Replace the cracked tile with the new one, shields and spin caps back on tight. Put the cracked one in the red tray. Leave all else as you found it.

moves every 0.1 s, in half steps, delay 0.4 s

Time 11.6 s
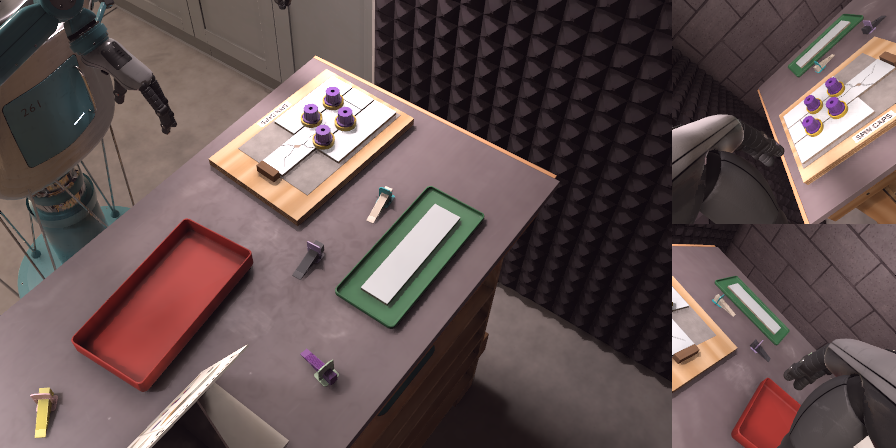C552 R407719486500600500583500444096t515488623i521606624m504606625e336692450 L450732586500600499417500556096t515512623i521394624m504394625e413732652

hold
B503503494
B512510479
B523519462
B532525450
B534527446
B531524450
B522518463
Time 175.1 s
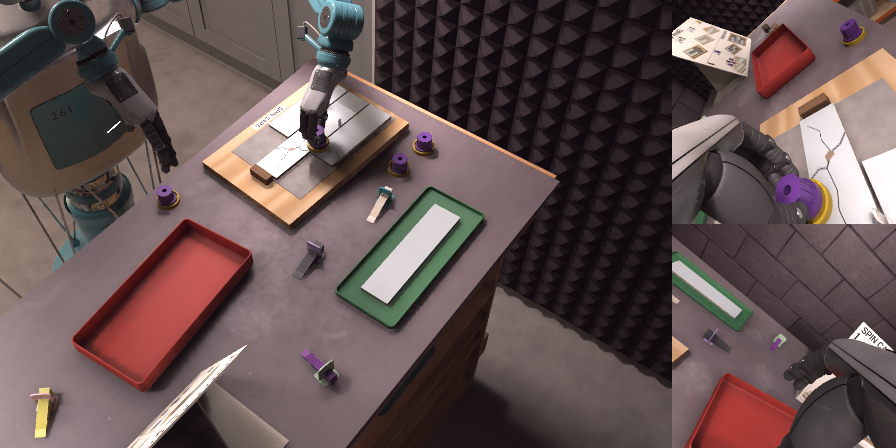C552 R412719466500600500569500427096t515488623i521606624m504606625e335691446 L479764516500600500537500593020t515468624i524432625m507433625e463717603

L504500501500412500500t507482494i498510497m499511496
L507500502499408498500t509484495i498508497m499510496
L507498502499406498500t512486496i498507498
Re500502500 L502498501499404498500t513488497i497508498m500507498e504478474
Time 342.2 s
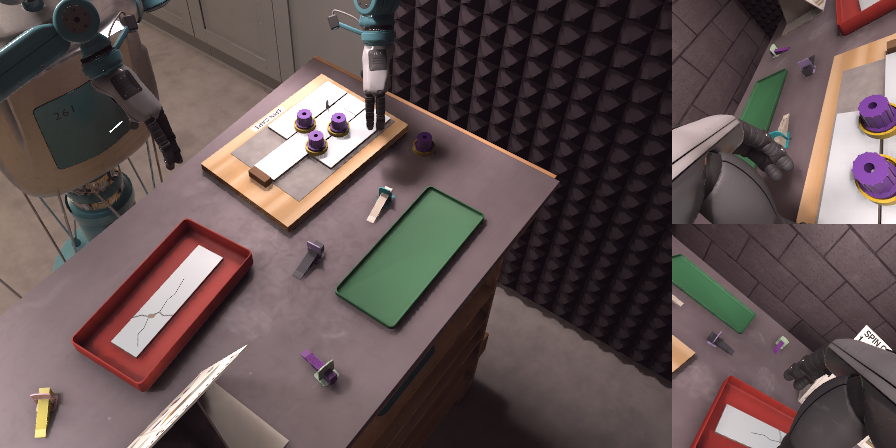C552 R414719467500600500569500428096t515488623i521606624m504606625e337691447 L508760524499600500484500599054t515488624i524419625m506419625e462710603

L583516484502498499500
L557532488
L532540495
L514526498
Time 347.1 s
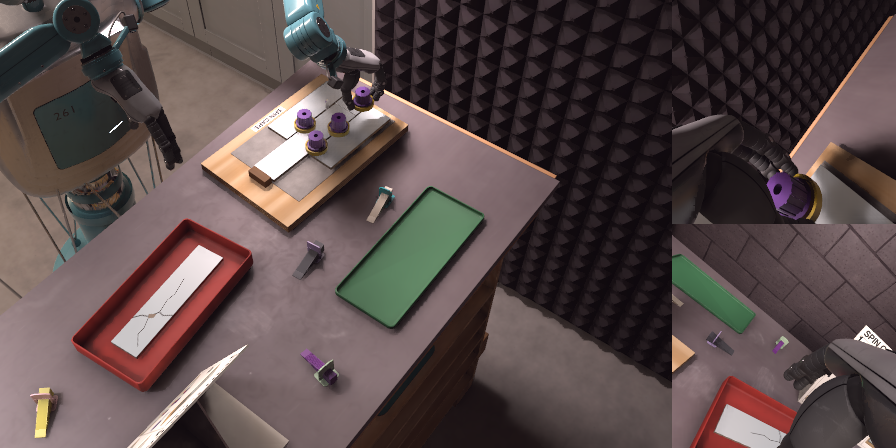C552 R414719467500600500569500428096t515488623i521606624m504606625e337691447 L500759534503600499422502437040t515484624i524429625m507429625e462702590

L474518510501480504500
L488510503501492504500
hold
hold
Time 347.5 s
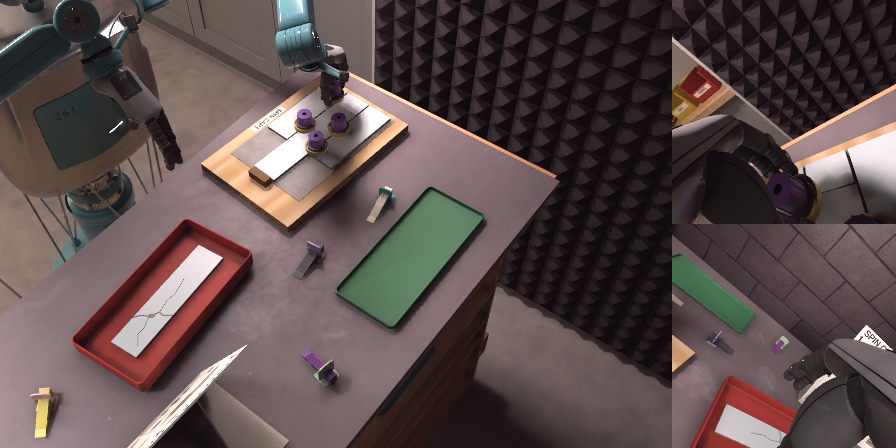C552 R414719467500600500569500428096t515488623i521606624m504606625e337691447 L486761542502600501470501405040t515484624i524429625m507429625e461700585

L500502500
L499502502
L500504506
L499506504
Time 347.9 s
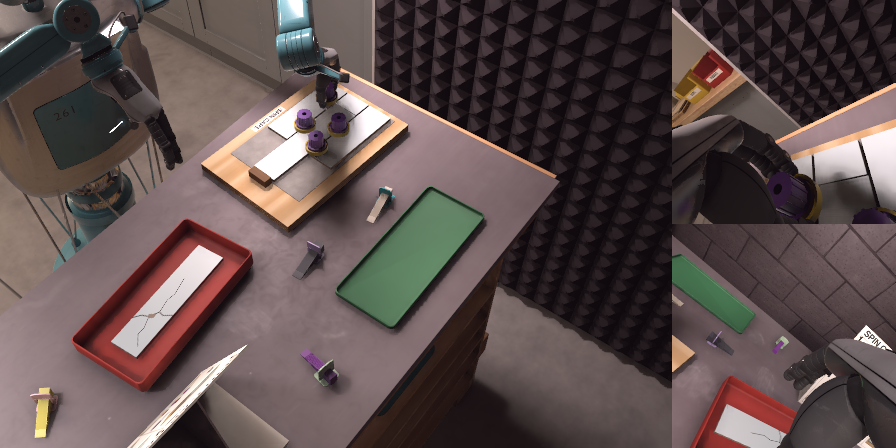C552 R414719467500600500569500428096t515488623i521606624m504606625e337691447 L483762542501600501476502403040t515484624i524429625m507429625e461701585

L499508502
L500510500
L500512500
L500516500
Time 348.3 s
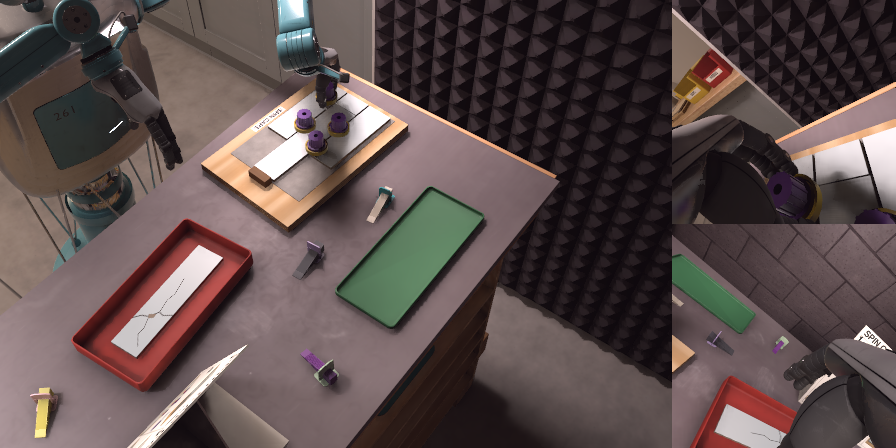C552 R414719467500600500569500428096t515488623i521606624m504606625e337691447 L483763543500600501476501403040t515484624i524429625m507429625e461701585

L500520500
L500520500
L500520500
L500516500
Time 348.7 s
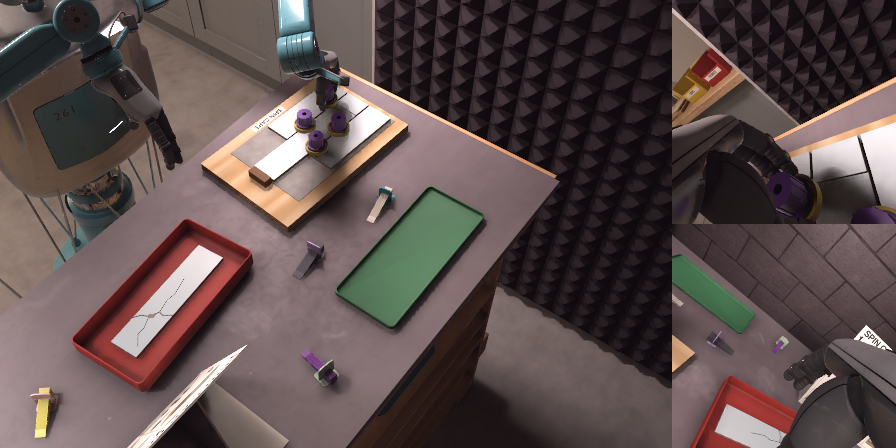C552 R414719467500600500569500428096t515488623i521606624m504606625e337691447 L483765543500600502476502403040t515484624i524429625m507429625e461702586

L500510500
hold
L500502500
hold
